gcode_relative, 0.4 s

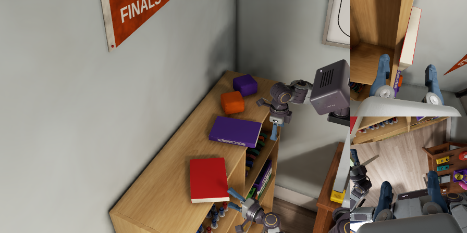R 367 -30 198, 0 0 -100, 0 -100 0, 72. L 449 217 20, 98 -22 -1, 1 0 100, 72. Base. Camera 70 1048 1189, 45 -63 -63, -86 -51 -10

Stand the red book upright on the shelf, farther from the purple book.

T2 G91 G1 X17.6 Y-4.2 Z-2.9 A0.1 B-0.2 C0.0 S54.0
